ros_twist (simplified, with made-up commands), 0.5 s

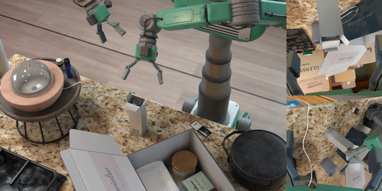R 415 -310 258, 13 63 -77, 15 75 64, 116. L 540 -130 212, 73 19 -66, -26 97 -1, 116. Camera 1538 406 1386, -59 -32 -74, -44 90 -3

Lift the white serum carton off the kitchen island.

right_twist: {linear: {x: 0.012, y: 0.000, z: 0.004}, angular: {x: 0.16, y: -0.02, z: -0.03}}
right_gripper: {position: 0.116}
left_twist: {linear: {x: -0.013, y: 0.011, z: -0.132}, angular: {x: 0.08, y: -0.52, z: -0.41}}
left_gripper: {position: 0.116}
